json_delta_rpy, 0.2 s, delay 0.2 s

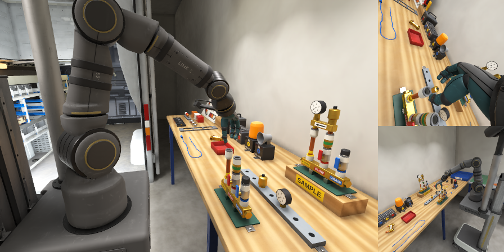R 462 167 227, 2 1 -100, 82 58 2, 39, tips 13 14 104, 20 65 105, 6 65 105. Base. Camera 195 -430 447, 19 94 -27, 98 -20 -1

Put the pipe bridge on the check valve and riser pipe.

{"arm": {"position": {"x": 0.0, "y": -0.3, "z": 0.0}, "grip": 0.49}, "base": {"forward": 0.0, "left": 0.8, "turn_left": 0.0}}
